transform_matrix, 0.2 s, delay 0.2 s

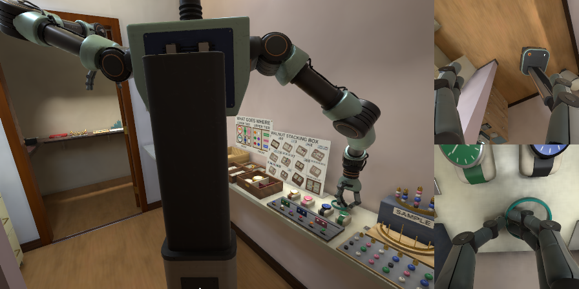R 231 -625 29, 0 0 -100, 83 55 0, 2, tips 0 -9 145, 12 10 146, -12 9 146. L 385 487 613, 0 0 -100, 0 -100 0, 126, tips 0 75 145, 12 -74 147, -12 -74 147. Base. Camera -601 -89 569, 96 5 -26, 4 -100 -5
right matrix: -0.554 0.833 0.000 0.231 0.833 0.554 -0.004 -0.625 -0.003 -0.003 -1.000 0.029; gripper: 0.002; thumb: 0.000 -0.009 0.145; index: 0.012 0.010 0.146; middle: -0.012 0.009 0.146
left matrix: 1.000 0.000 -0.002 0.385 0.000 -1.000 0.000 0.487 -0.002 0.000 -1.000 0.613; gripper: 0.126; thumb: 0.000 0.075 0.145; index: 0.012 -0.074 0.147; middle: -0.012 -0.074 0.147
base: 0.000 0.000 0.000

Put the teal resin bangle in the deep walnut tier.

right matrix: -0.639 0.769 -0.023 0.268 0.769 0.638 -0.021 -0.572 -0.001 -0.031 -1.000 0.072; gripper: 0.000; thumb: 0.000 0.002 0.140; index: 0.012 0.001 0.142; middle: -0.012 -0.001 0.142
left matrix: 1.000 0.000 0.000 0.385 0.000 -1.000 0.000 0.487 0.000 0.000 -1.000 0.613
